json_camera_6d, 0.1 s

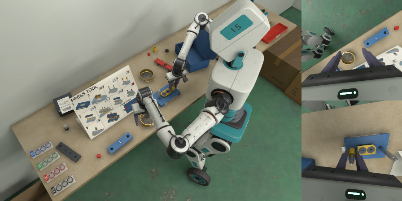R 153 -97 1678, -6 47 88, -91 34 -24, 29. L -31 117 1378, -1 57 82, -96 22 -17, 86. Base. Camera 2172, 0 -58 -82
{"right": {"position": [0.153, -0.097, 1.678], "rotation": [0.414, 0.815, -0.405, -0.908, 0.340, -0.244], "gripper": 0.029}, "left": {"position": [-0.031, 0.117, 1.378], "rotation": [0.274, 0.789, -0.550, -0.962, 0.218, -0.167], "gripper": 0.086}, "base": [0.000, 0.000, 0.000]}

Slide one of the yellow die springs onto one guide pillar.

{"right": {"position": [0.153, -0.096, 1.679], "rotation": [0.413, 0.815, -0.406, -0.908, 0.339, -0.245], "gripper": 0.045}, "left": {"position": [-0.031, 0.117, 1.378], "rotation": [0.274, 0.789, -0.550, -0.962, 0.218, -0.167], "gripper": 0.086}, "base": [0.000, 0.000, 0.000]}
